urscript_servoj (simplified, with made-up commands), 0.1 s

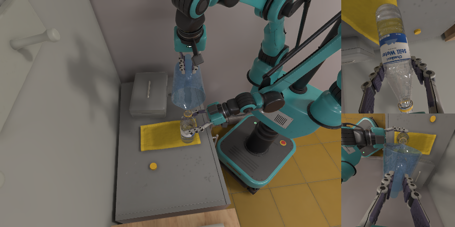R joints 1 33 63 -11 99 130, 574 -235 439, -17 -18 -97, 75 -67 -1, 21. L joints -32 31 147 5 27 -5, 609 -200 159, 73 -51 -45, 57 82 -1, 62. Torso joints 119. Camera 921 115 868, -34 -47 -81, -76 65 -6
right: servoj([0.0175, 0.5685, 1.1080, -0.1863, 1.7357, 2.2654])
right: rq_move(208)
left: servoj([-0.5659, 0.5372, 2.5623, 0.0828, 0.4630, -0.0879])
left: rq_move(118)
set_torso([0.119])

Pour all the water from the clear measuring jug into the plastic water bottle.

right: servoj([-0.0113, 0.6420, 1.0612, -0.2229, 1.7776, 2.2866])
right: rq_move(254)
left: servoj([-0.5664, 0.5352, 2.5623, 0.0830, 0.4620, -0.0883])
left: rq_move(121)
